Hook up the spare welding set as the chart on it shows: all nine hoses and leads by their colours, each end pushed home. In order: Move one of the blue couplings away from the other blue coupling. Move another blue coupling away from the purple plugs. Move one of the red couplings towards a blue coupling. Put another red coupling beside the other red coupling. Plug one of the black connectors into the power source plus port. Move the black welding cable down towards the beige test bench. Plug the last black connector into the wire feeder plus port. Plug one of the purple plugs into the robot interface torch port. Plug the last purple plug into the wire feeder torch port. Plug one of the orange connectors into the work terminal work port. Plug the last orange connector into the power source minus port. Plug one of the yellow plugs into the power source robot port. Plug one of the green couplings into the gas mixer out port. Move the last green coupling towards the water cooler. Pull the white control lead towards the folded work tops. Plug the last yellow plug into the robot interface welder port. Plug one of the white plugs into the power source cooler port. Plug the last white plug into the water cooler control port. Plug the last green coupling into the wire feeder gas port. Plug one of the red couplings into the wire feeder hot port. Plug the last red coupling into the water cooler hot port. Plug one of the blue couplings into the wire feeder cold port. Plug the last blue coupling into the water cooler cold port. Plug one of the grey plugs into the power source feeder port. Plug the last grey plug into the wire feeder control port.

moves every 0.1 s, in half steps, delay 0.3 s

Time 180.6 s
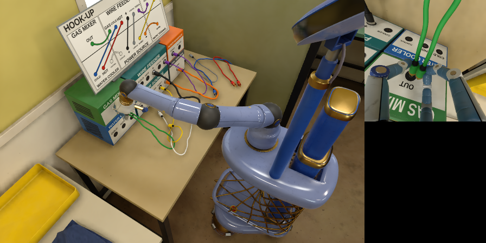C550 R425726456467589530435501424019t500462647i508504642m499506640e519678405

R500498500
hold
hold
Ri478481480
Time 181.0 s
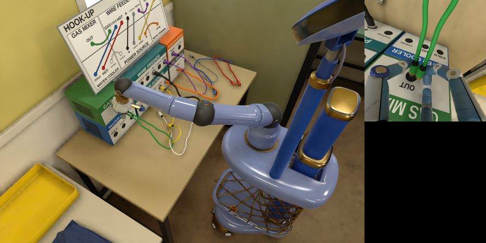C550 R423726457472592529431502428019t500462647i508504642m499506640e516679410

hold
hold
Rt500542479
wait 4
R496498504
R491498505498502498500
R489500509i478481481
R489500507
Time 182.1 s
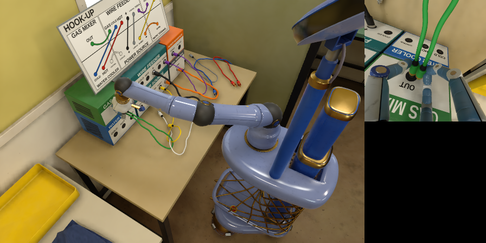C550 R423726457472591529431502427019t500462647i508504642m499506640e516679410

R491500505
R491502505
hold
hold
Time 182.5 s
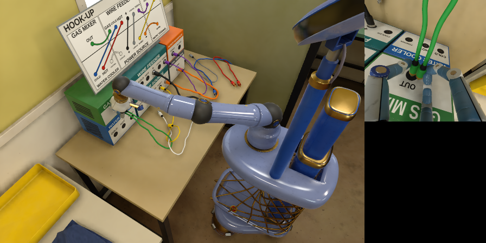C550 R422726458473592528430502428020t500462647i509504642m499506640e514681414

Ri476482481
Rt500543479
hold
hold
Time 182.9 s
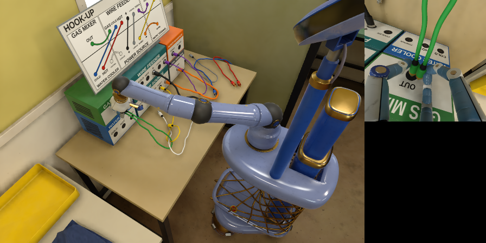C550 R421726458473592528430502428020t500462647i509503642m500506639e514681415

hold
R502500500i476483481
R511500495
R509500493
hold
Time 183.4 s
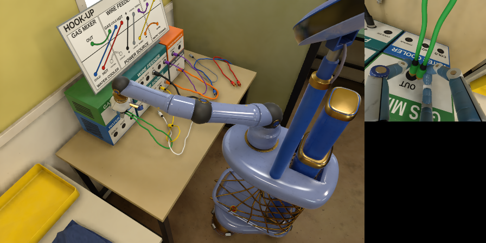C550 R421726458473592528430502429020t500462647i510504642m500506639e514681415

R502498500
R502498500
hold
hold
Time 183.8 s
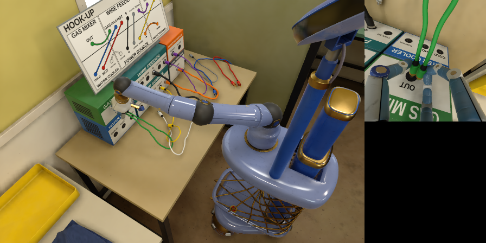C550 R423726457473592528431502428020t500462647i509505642m499506640e516680411

hold
Rt500542479
hold
hold
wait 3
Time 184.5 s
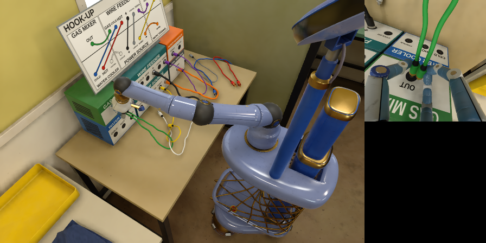C550 R423726457473592528431502428020t500462647i509505643m499507640e516680411

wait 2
R496498504
R491498505500500498500
R489498507
R491498509
R491498507
hold
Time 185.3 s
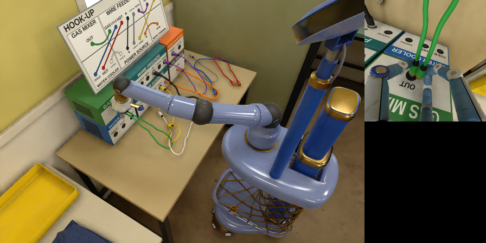C550 R422726457473592529431502428020t500462647i509505643m499507640e515681413

Ri476483481
hold
hold
hold
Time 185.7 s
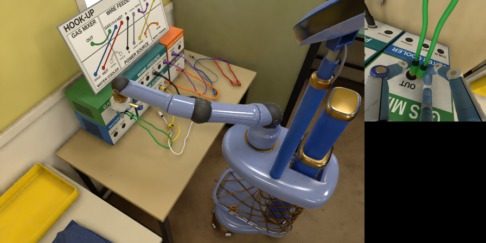C550 R422726458474592528430503428020t500462647i509504643m500506640e514682415

hold
hold
hold
hold
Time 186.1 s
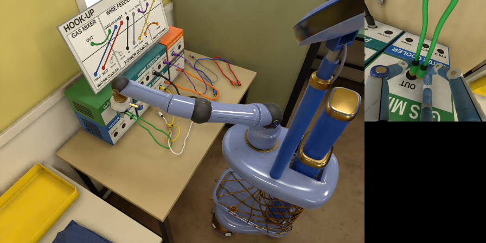C550 R422726458474592528430503428020t500462647i509504643m500506640e514682415

R502498500
R511498495i476484481
R511500495i476483481m520478474
hold
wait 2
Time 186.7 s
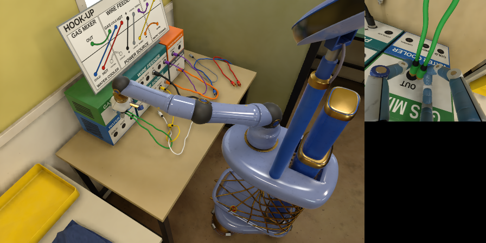C550 R422726458474592528430502428020t500463647i509505643m499507640e515680413

hold
hold
R502500500
hold
